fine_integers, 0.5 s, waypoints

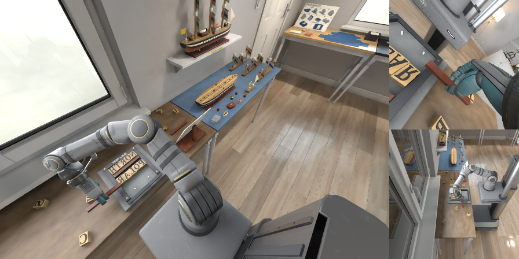R 384 210 70, 1 1 -100, -100 3 -1, 11, tips 13 28 104, 18 52 105, 4 52 105. Base. Head -48 50. Camera -8 101 696, 43 -49 -76, -75 -67 0
38411,20968,7010,-21843,22435,-44,1119,1252,2824,10408,1793,5178,10526,388,5228,10486,0,0,0,-8431,8646

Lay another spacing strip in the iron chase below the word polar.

36061,7798,6949,-22168,22144,45,0,1358,4261,9913,1734,4229,10226,361,4753,10307,0,14,0,-8419,8643
